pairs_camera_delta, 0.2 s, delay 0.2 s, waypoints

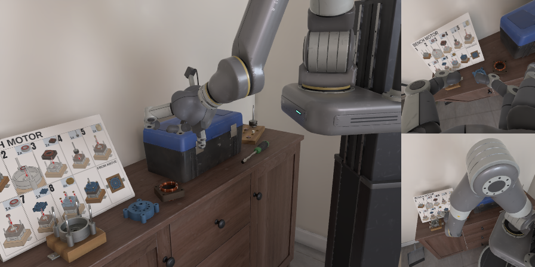R -101 -13 892, -66 38 65, 74 18 65, 28, tips 0 -27 158, 30 125 157, 0 24 160, -30 125 157. Base. Camera 555, -3 -95 -31

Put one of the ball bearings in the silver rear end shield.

position x=+12 y=-54 z=+124 rotation rx=+2.5 ry=+16.1 rz=+8.4 grip=-1 thumb thumb_x=+0 thumb_y=+0 thumb_z=+0 index index_x=+0 index_y=+0 index_z=+0 middle middle_x=+0 middle_y=+0 middle_z=+0 ring ring_x=+0 ring_y=+0 ring_z=+0 | base forward=+0 left=+0 turn_left=+0.0
